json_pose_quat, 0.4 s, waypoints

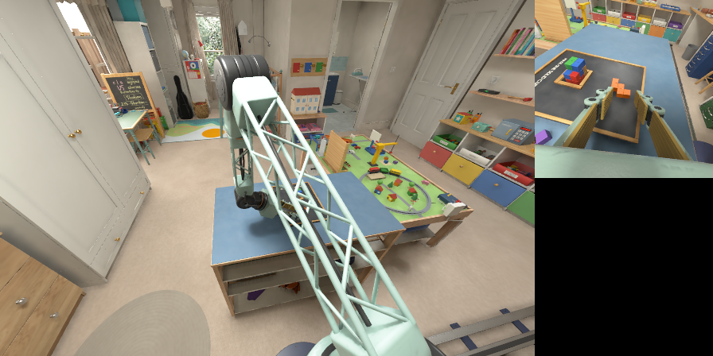R 687 -84 57, 11 -79 -61, -99 -14 0, 55. Camera 64 194 816, 77 -15 -62, -19 -98 0
{"arm": {"position": [0.687, -0.084, 0.057], "rotation": [0.292, 0.675, -0.589, 0.334], "gripper": 0.055}}

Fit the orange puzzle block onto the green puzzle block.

{"arm": {"position": [0.690, -0.108, 0.039], "rotation": [0.291, 0.678, -0.586, 0.335]}}
